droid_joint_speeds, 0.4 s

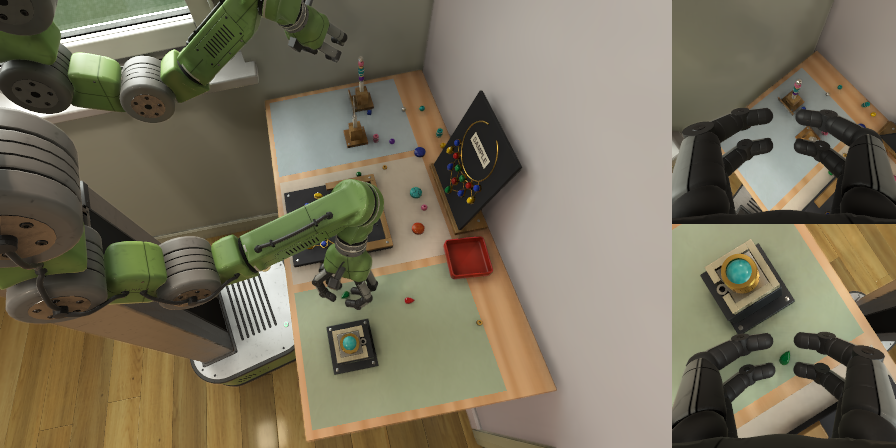R joints 1 -24 51 70 97 151 -26, 352 -282 34, -31 -31 -90, -72 69 0, 20, tips 18 -18 131, 18 18 131, -18 18 130, -18 -18 130. L joints -11 -28 78 73 115 120 -93, 543 209 251, 47 33 -82, 57 -82 0, 22, tips 18 19 130, 18 -19 131, -18 -19 131, -18 19 131. Torso joints 760. Base. Camera 314 -494 804, 11 44 -89, 91 -40 -8

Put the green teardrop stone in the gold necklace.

[0.01, 0.03, -0.04, -0.01, 0.02, -0.01, 0.04, 0.84, 0.000, 0.000, 0.000, 0.000, 0.000, 0.000, 0.000, 0.000, 0.000, 0.000, 0.000, 0.000, 0.00, 0.00, 0.00, 0.00, 0.00, 0.00, 0.00, 0.83, 0.000, 0.000, 0.000, 0.000, 0.000, 0.000, 0.000, 0.000, 0.000, 0.000, 0.000, 0.000, 0.000, 0.000, 0.000, 0.000]
